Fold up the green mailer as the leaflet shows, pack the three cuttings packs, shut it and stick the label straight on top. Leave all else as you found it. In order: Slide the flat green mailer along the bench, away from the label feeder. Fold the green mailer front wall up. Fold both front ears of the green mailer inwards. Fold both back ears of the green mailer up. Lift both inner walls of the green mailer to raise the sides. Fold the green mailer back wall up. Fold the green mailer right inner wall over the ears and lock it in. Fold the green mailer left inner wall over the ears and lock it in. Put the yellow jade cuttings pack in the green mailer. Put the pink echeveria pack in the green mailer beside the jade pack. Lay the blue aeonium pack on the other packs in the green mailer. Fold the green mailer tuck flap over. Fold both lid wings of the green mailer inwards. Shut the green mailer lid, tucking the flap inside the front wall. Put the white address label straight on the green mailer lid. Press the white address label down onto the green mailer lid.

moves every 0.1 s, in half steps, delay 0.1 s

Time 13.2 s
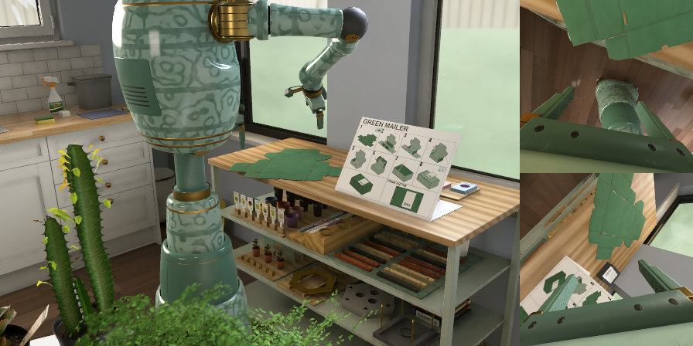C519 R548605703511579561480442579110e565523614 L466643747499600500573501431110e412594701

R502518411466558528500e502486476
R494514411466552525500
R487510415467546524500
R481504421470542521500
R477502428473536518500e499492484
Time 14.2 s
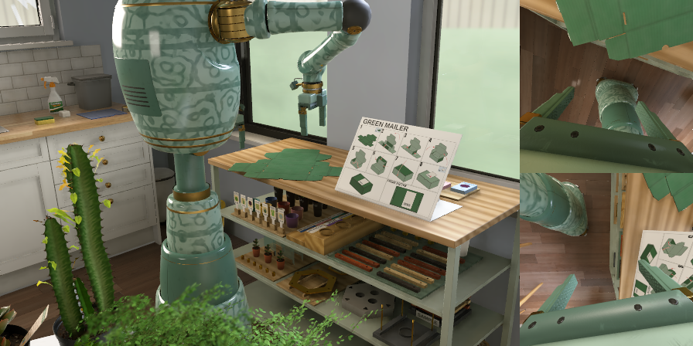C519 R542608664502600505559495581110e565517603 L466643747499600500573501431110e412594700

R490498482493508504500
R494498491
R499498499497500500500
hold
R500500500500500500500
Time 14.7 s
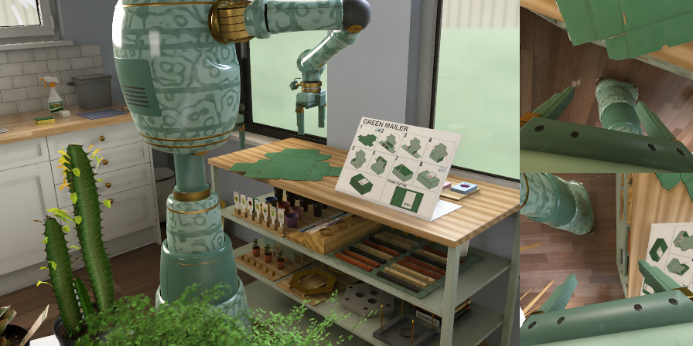C519 R541608661500600500562500578110e564516603 L466643747499600500573501431110e412594700

hold
Le491500511
Le471498537
Le457496559
Le456492569
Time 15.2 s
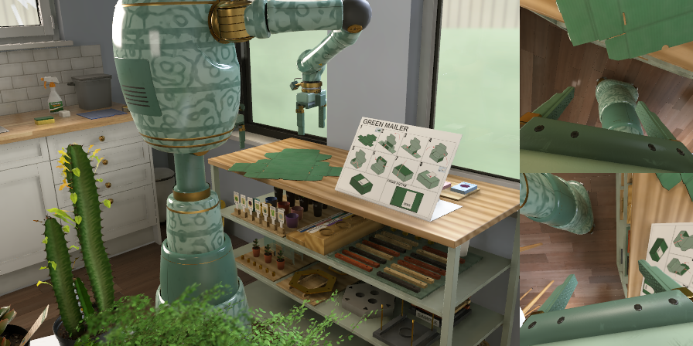C519 R541608660500600500562500578110e564516603 L466643747499600501573501431110e409594704

L500498500e458486575
L500498497e463480579
Le467474578
Le475466578
Le481462578
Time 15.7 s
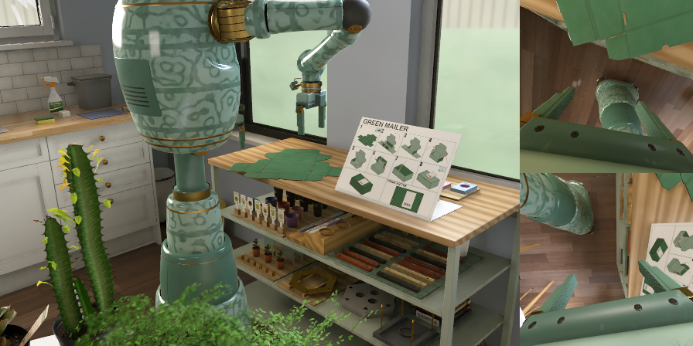C519 R541608660500600500562500578110e564516603 L466643747499600501573502431110e398590724

Le487458575
Le492454569
L504494496499502499500e501456561
L519478482497510500500e517474537
L536458468497518500500e534490514
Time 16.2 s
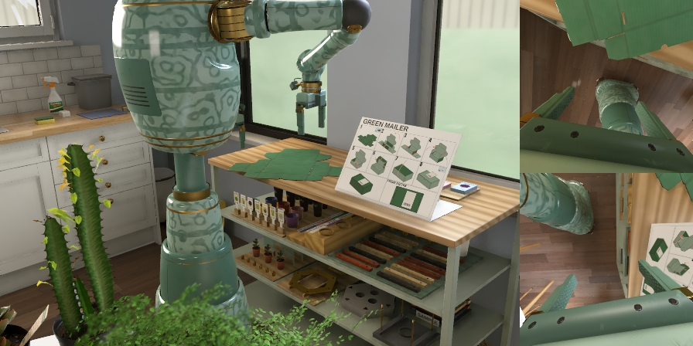C519 R541608661500600500562500578110e564516603 L467642747499600501572501430110e395579742

L553442457500524500500
L560434450500528500500
L561434448500530500500e569482510
L560434450500528500500e572476510
L560434450500528500500
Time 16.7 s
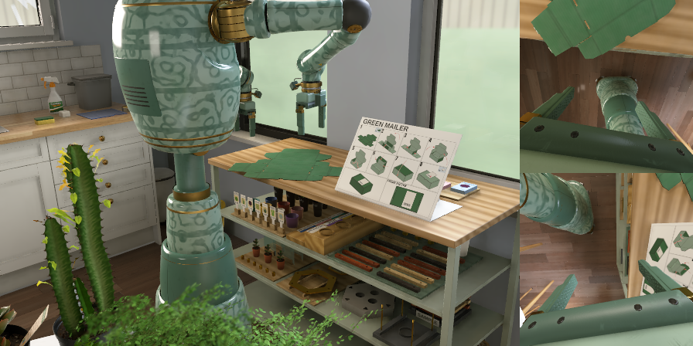C519 R541608660500600500562500578110e564516603 L482626735499600501553501415110e409576746

L558434451500528500500
L553442457500526500500
L541454465499520499500
L523474480497510500500
L506492494
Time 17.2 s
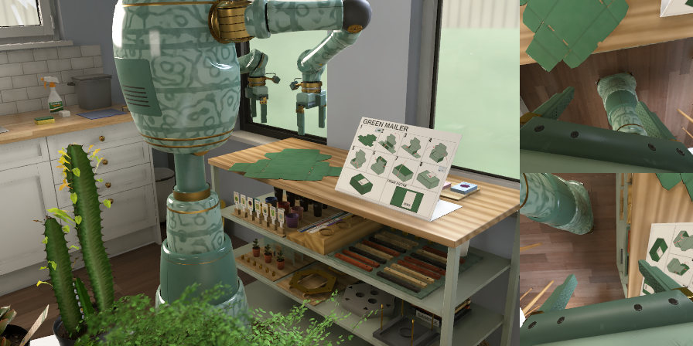C519 R541608660500600500562500578110e564516603 L496611723500600501532501405110e428568746

L499500499500500500500
hold
hold
B502505499
B506512498
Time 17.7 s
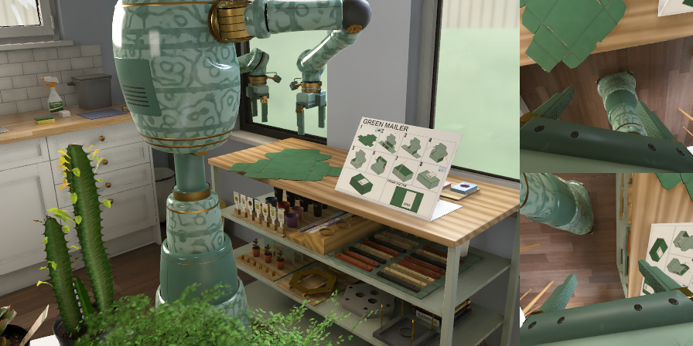C519 R541608661500600500562500578110e564516603 L496610723499600501532501405110e429568746

B510520497
B514527495
B518534494
B521540493
B523546492
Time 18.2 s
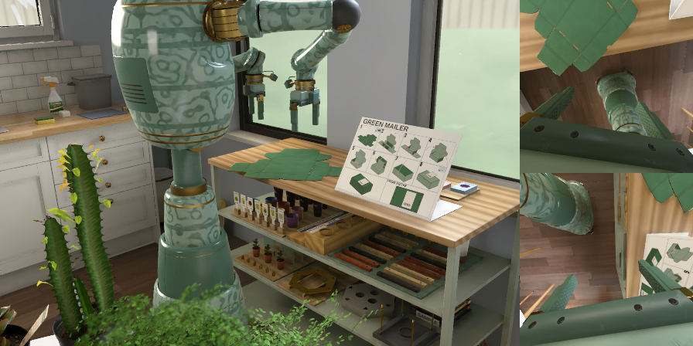C519 R536608674500600500564500577110e559516614 L492610737499600501531501405110e426568759

B525550491
B527553491
B529556491
B529557490
B529556490
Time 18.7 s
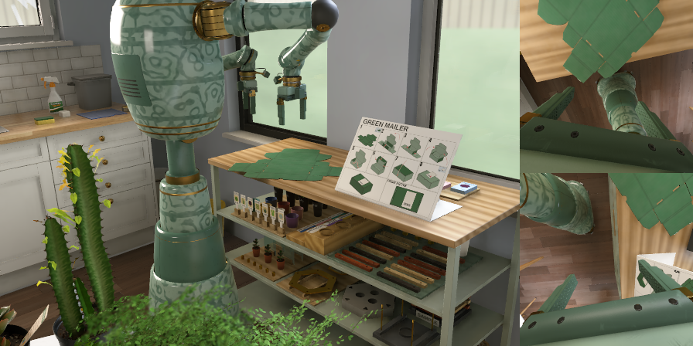C519 R526608701500600500566500575110e548516640 L485610766499600500527501404110e420568789

B528555490
B527553491
B525550492
B523546492
B521540493
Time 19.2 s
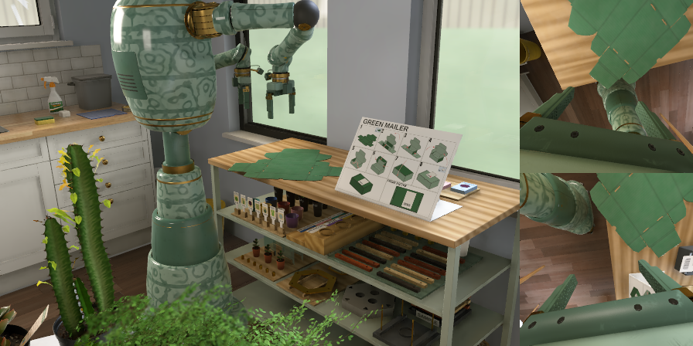C519 R517608729500600500569500572110e537516667 L478611796499600500524500403110e414568821

L500498497 B518534494
B514527495
B510520497
B506512498
hold
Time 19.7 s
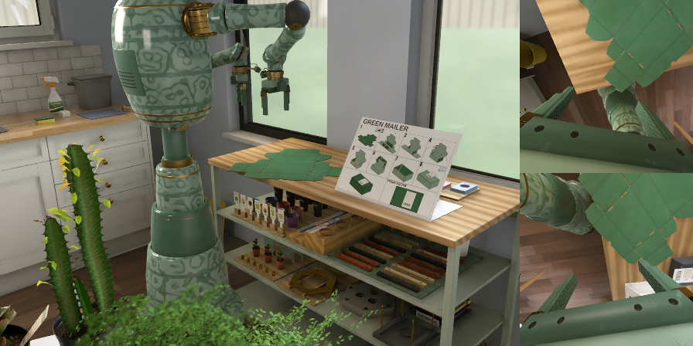C519 R513608744500600500570500571110e531516684 L475611812499600500522500402110e411568840

hold
hold
R499502499 L499502499e501498504
R497510503e499520496 L499512501e504492516
R499522501e499536493 L500522503e508496523
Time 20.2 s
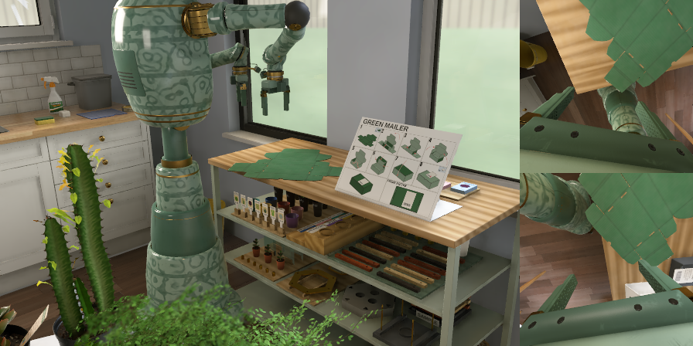C519 R513609744500600500570500571110e530516684 L475611811499600501522501402110e411568841

R500532500e500546492 L499532501e508506523
R501540499e499554493 L499540499e507514521
R500548500e500558494 L500548500e507520516
R499548501e501556496 L499548501e507524513
R500544500e501552496 L499544501e506526511
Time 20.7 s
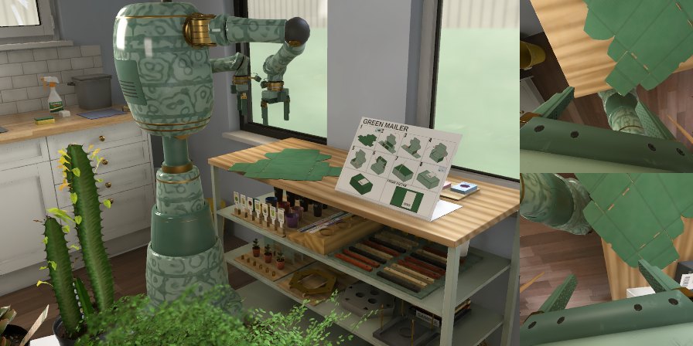C519 R513620744500600500570500571110e530529683 L475622811499600501522501402110e413570847

R499538499e501548496 L500538500e507526510
R499538499e501546496 L500538497e507528510
R500540500e503548497 L499538499e507530510
R500542500e503550497 L497542500e507532510
R497542500e503552497 L500542500e507532510
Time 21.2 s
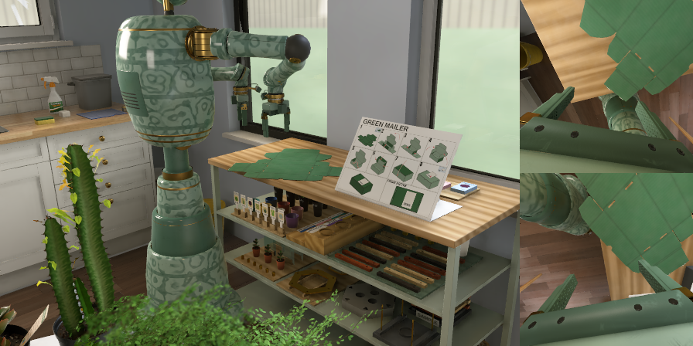C519 R513631744500600500570500571110e531543682 L475634811500600500522501402110e415578850

R497542500e503552497 L500542500e508532509
R500540500e501550496 L500538500e507530510
R500538500e503548497 L497538500e507530510
R499538499e503548497 L500540500499500501500e507530510
R499538499e503548497 L500540500e510530510
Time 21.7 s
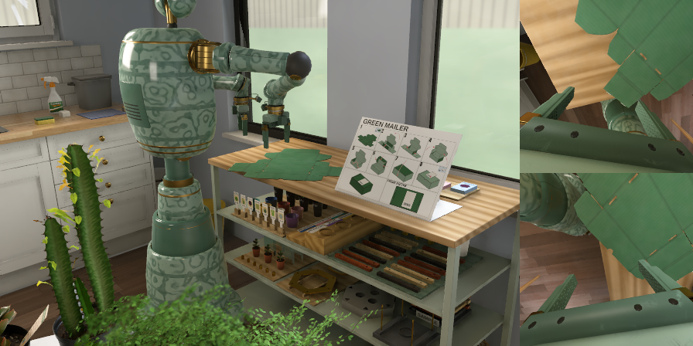C519 R513643744500600500570500571110e531557681 L475645811500600500522500402110e416586852

R500540500e503550497 L500540500e510530510
R500540500e503552497 L500538500e508530511
R500542500e503552497 L497542500e508530511
R500540500e503552497 L497540500e510528513
R499536501e503552494 L500536500e513524513
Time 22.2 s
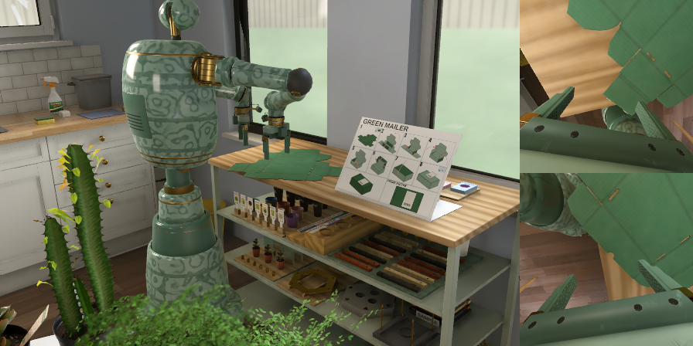C519 R513654744500600500570500571110e532570680 L475657811499600500522500402110e419595855

R499528499e501548493 L500526500e514518514
R499518499e500536492 L500516500e513506513
Re499520496 L499506499501500499500e508494506
hold
hold
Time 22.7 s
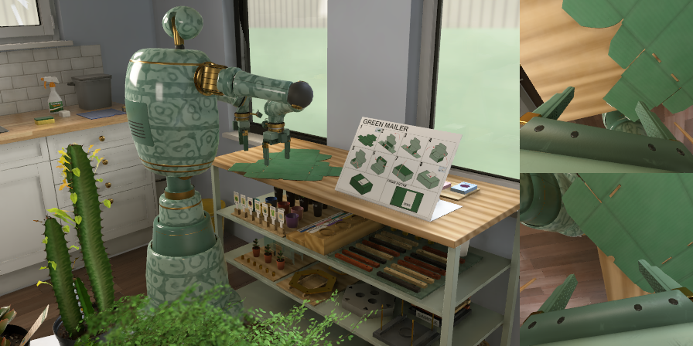C519 R513659744500600500570500571110e532581678 L475661811500600501522501402110e422598859

hold
hold
L523496478500512500490
L546488455500524500500
L561482440500530500500
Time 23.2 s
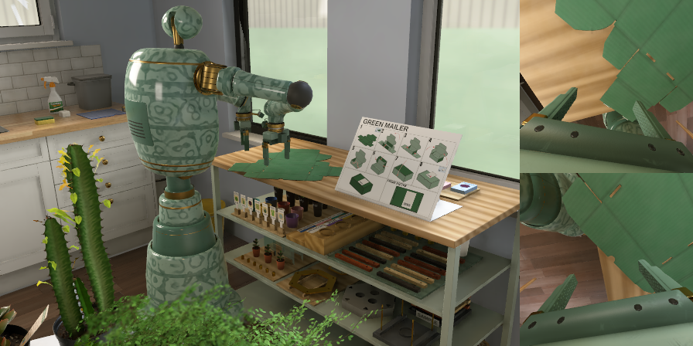C519 R512659744500600500570500571110e532581678 L479661808500600500516500401100e424598857

R501500499 L567478431500534500500
L571482427499536499500
L570492428499536499500
L563506435499534499500
L550516448499526499500
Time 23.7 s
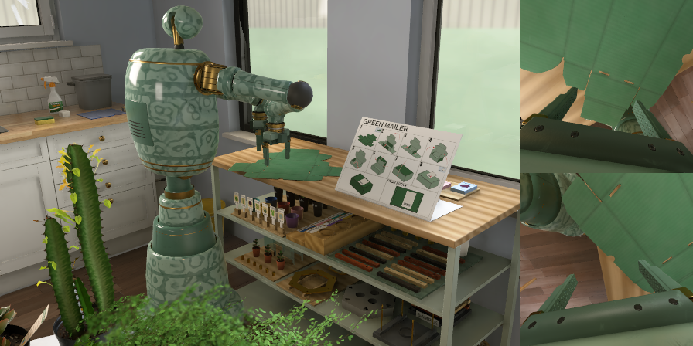C519 R513659744500600500570500571110e532581678 L498658790499600500483500401100e442596839

L528512472500514497500
L509506492
hold
L499500501500500500500
hold
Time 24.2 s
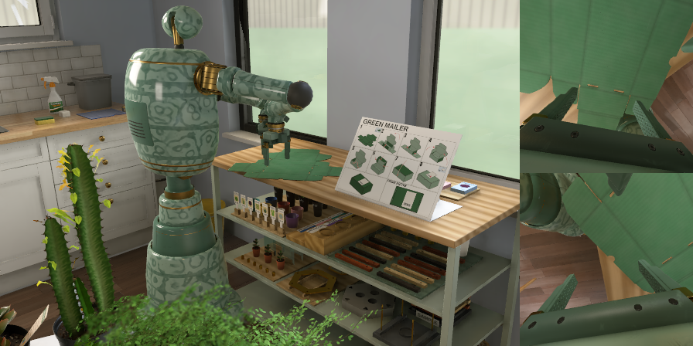C519 R513659744500600500570500571110e532581678 L503660785500600500474500403100e447598830

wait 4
L499500501
hold
hold
hold
R500500500500500500460 L501518501
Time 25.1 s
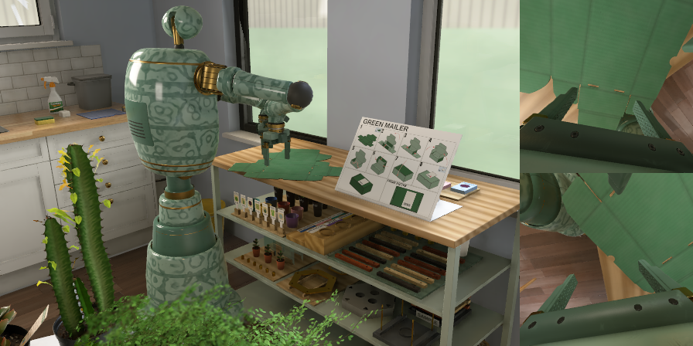C519 R513659744500600500570500571110e532581678 L503660785499600500474500403100e447598830

R500500500500500500460 L504540501
R497500500500500500460 L503558500
R497498500500500500460 L503564500
R500498500500500500460 L503558500499498499500
R500500500500500500466 L501546501
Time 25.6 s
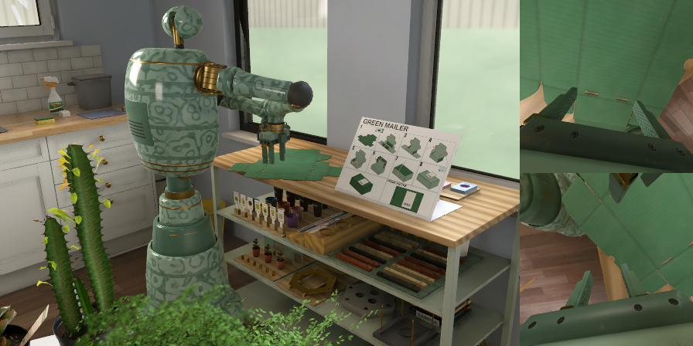C519 R513659744500600500570500571035e532581678 L504671785499600500474500403100e446604826

L500530500
L500518500
L500514500
L499514499
L499514499
